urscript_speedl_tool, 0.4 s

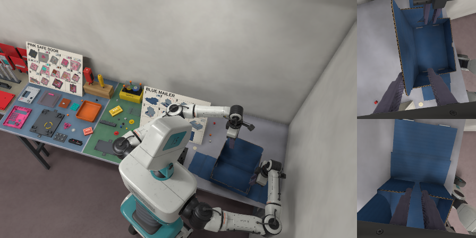R 453 1621 622, -19 98 9, -42 0 -91, 23. L 327 1433 770, 11 99 -8, -42 -3 -91, 51. Base. Camera 1696, 2 84 54, 100 -2 0

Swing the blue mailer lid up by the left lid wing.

speedl(in_tool([0.000, 0.001, 0.000, 0.00, 0.00, 0.00]), a=5) # right
rq_move(204) # right
speedl(in_tool([0.042, 0.002, 0.007, 0.00, 0.00, 0.00]), a=5) # left
rq_move(195) # left
set_base([0.000, 0.000, 0.000])
